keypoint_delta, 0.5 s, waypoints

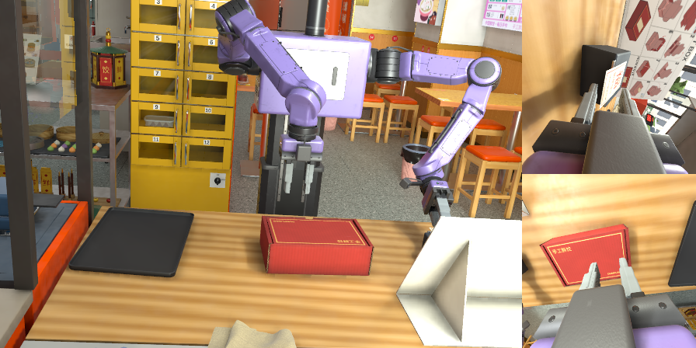R 120 434 1200, 0 100 0, -100 0 -9, 36. L 542 561 1347, 0 42 -91, 0 -91 -42, 40. Base. Camera 650, 3 32 95, 100 -8 0

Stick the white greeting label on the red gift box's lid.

R500500501500499500500499500 L500502494499536517499463483 B500500500
